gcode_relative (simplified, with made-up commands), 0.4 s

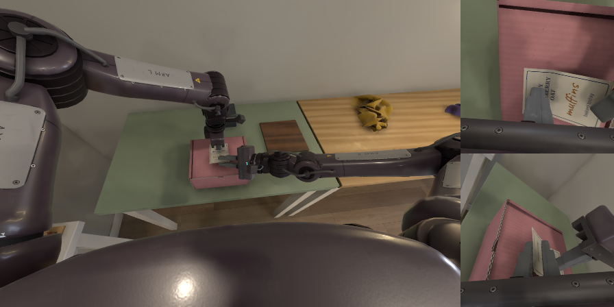R 410 -6 149, 35 87 -35, 71 0 71, 12. L 493 5 124, 0 0 -100, -100 0 0, 0. Base. Head -6 57. Camera 123 -8 647, 54 -5 -84, -10 -100 0

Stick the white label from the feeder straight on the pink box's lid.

T1 G91 G1 X-18.1 Y-45.2 Z23.6 A-0.1 B0.4 C-0.1 S52.2
T2 G91 G1 X-0.2 Y-0.3 Z0.1 A0.0 B0.0 C0.0 S0.1
